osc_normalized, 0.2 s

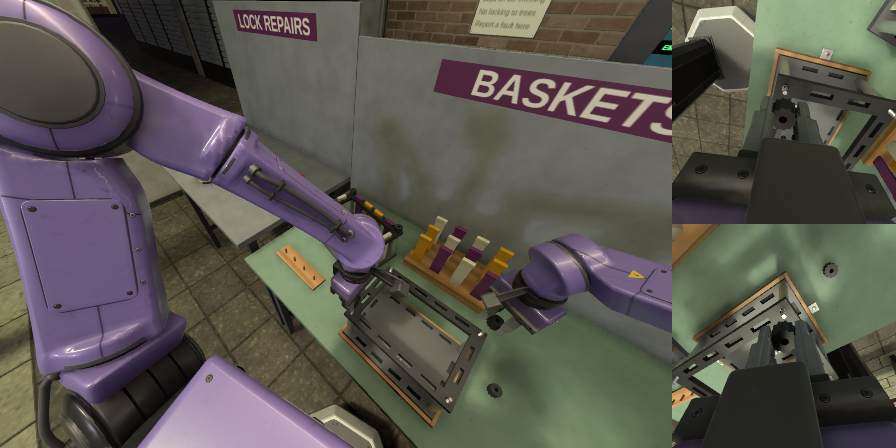R 446 -186 1020, 0 -1 -100, -64 -76 1, 25. L 355 110 1017, 0 -1 -100, 97 -25 0, 25. Base. Camera 122 38 1505, 63 31 -71, 45 -90 0

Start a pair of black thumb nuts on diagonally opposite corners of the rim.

[-0.002, 0.002, -0.003, 0.000, 0.000, 0.000, 1.00, 0.000, 0.000, 0.000, 0.000, 0.000, 0.000, 0.68, 0.000, 0.000, 0.000]
